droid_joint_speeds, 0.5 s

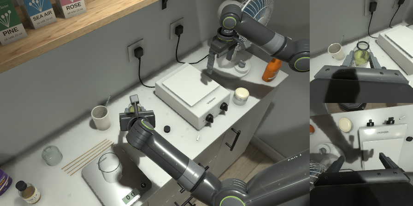R joints 67 -21 52 -1 -115 32, 604 85 191, 0 0 -100, 0 100 0, 110. L joints 25 50 69 87 -57 127, 663 474 161, 73 -42 -53, -53 -84 -7, 45. Torso joints 775. Camera 196 775 868, 49 -41 -77, -66 -75 -1

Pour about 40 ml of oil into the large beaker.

[0.00, 0.00, 0.00, 0.00, 0.00, 0.00, 0.00, -0.18, 0.46, -0.17, 0.34, -0.04, -0.23, 0.69, 0.000]
